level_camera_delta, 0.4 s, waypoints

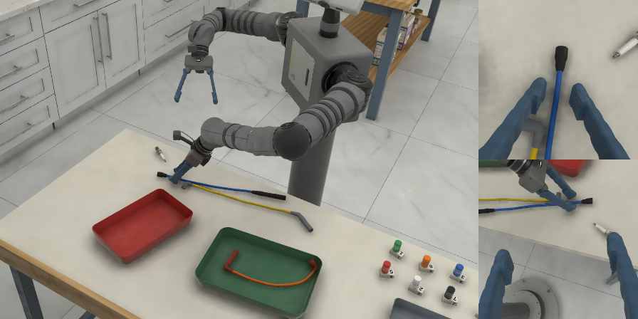R -100 978 1598, -3 67 -75, -100 5 8, 124. L -151 1147 1374, -53 84 13, 25 0 97, 32. Camera 1167, 3 61 79, 100 -6 0

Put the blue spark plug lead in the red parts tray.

R500500500 L498505500500500500490
